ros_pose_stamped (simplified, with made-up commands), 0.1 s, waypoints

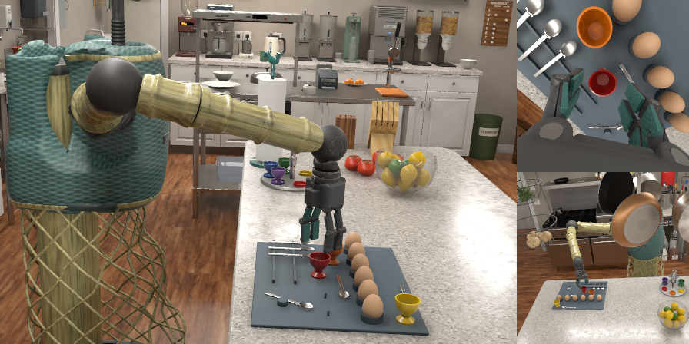R 713 -485 101, 0 0 -100, 72 -69 0, 66. Base. Camera 750 -1898 665, -13 95 -28, 99 15 4
pose: {position: {x: 0.7135, y: -0.4851, z: 0.1008}, orientation: {x: -0.920, y: -0.391, z: 0.002, w: 0.001}}
gripper: {position: 0.0660}
base: {forward: 0.0000, left: 0.0000, turn_left: 0.000}

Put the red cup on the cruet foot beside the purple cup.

pose: {position: {x: 0.7142, y: -0.4847, z: 0.0702}, orientation: {x: -0.920, y: -0.391, z: 0.002, w: 0.001}}
base: {forward: -0.0001, left: 0.0000, turn_left: 0.000}
